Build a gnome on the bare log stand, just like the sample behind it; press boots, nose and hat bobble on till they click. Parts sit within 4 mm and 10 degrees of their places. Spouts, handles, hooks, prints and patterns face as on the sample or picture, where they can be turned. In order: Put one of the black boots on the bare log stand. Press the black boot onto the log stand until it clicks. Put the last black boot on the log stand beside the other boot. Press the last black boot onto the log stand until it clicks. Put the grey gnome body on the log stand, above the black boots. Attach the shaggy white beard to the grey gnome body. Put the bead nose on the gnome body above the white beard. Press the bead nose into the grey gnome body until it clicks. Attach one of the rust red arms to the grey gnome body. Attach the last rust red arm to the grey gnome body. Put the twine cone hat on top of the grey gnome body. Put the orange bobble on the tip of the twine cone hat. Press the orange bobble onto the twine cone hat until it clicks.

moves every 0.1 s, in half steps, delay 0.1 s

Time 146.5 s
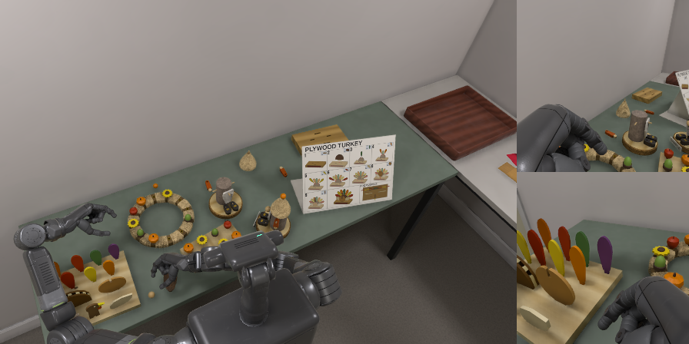C549 R442822407451576457433498574020t515522624i516572625m506543574r490540566l479539560e548827429 L405778433575565507483530406027t515482624i515424626m506456574r490460566l478461560e395797352

R490550485500478497500
R496540493500486497500
R500524497500492500500
hold
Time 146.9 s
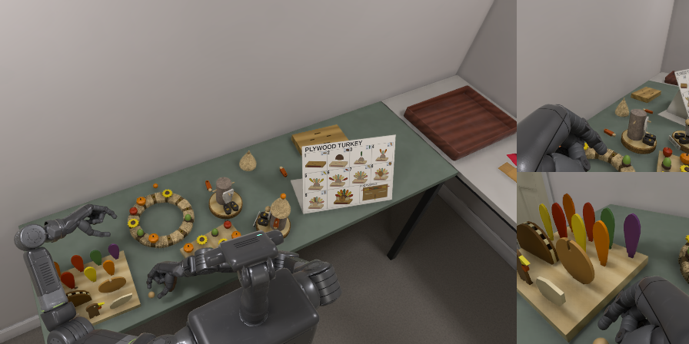C549 R439831404459577451423500564020t515522624i516572625m506543574r490540566l479539560e549827429 L405779433576565507483530406027t515482624i515424626m506456574r490460566l478461560e395798352

hold
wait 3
R504498502 L506498500
hold
hold
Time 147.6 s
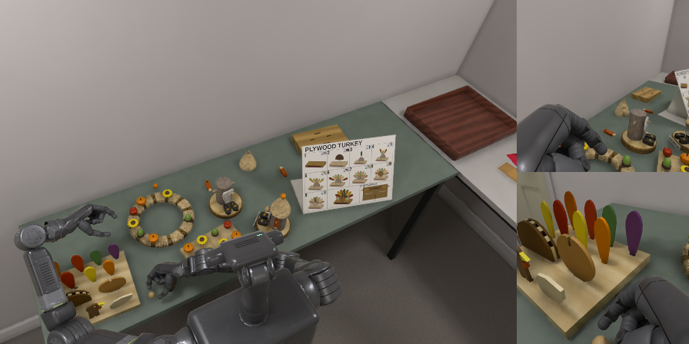C549 R440832405459577451423499563020t515522624i516572625m506543574r490540566l479539560e550827429 L406779433575565507483530406027t515482624i515424626m506456574r490460566l478461560e396798352

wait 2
R498500501
R496504501
R490512503
R488520505499500498500e494498500 L503498500
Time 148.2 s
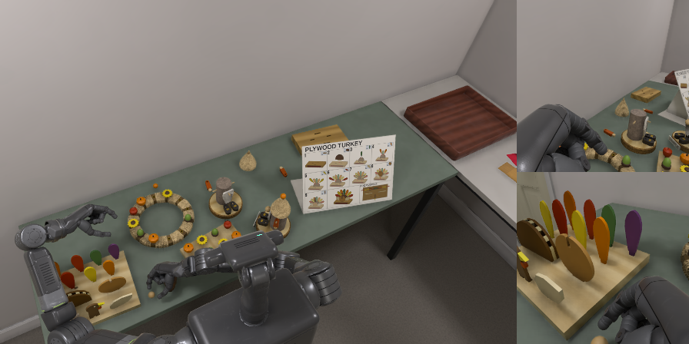C549 R439832405459577451423499563020t515522624i516572625m506543574r490540566l479539560e549827429 L406779433575565507483530406027t515482624i515424626m506456574r490460566l478461560e396798352

R488526505e496500498
R490526503e497502497
R494526502e500506494
R498520501e503506495
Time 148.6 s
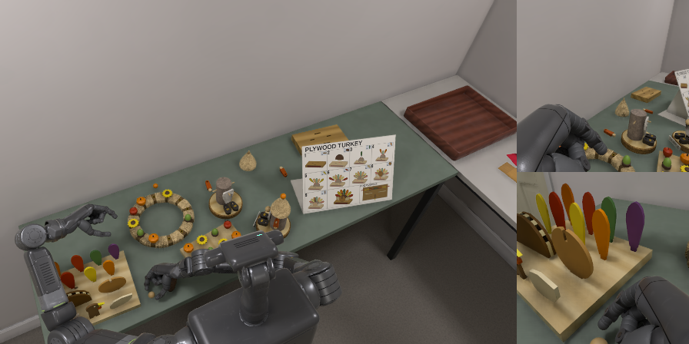C549 R436837406460577450423501563020t515522624i516572625m506543574r490540566l479539560e549827429 L406779433575565507483530406027t515482624i515424626m506456574r490460566l478461560e396798352

R501514502e503504495
R503508500e503502497
hold
R503500500500502500500
